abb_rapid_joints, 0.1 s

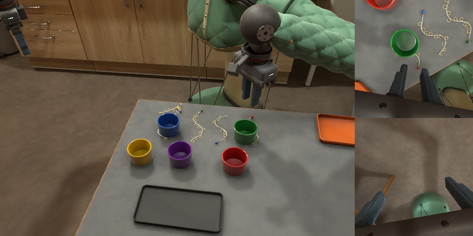R joints 101 16 -87 74 -82 98 -121, 886 50 179, 0 0 -100, 0 -100 0, 110. L joints -47 71 72 129 94 -116 24, 409 624 114, 0 0 -100, 0 -100 0, 24. Torso joints 461. Camera 861 1087 634, -33 -66 -68, -87 50 -7
T_ROB_R: MoveAbsJ [100.9,16.1,-86.9,73.8,-81.7,98.4,-121.4], vmax, fine, tool0;
T_ROB_R: g_MoveTo 110.0;
T_ROB_L: MoveAbsJ [-46.7,71.2,71.6,129.3,93.9,-115.7,23.8], vmax, fine, tool0;
T_ROB_L: g_MoveTo 24.4;
Set_torso [460.9];

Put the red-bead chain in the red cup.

T_ROB_R: MoveAbsJ [100.8,16.0,-87.0,73.7,-81.8,98.4,-121.4], vmax, fine, tool0;
T_ROB_L: MoveAbsJ [-47.9,66.7,70.1,134.1,91.8,-114.5,24.0], vmax, fine, tool0;
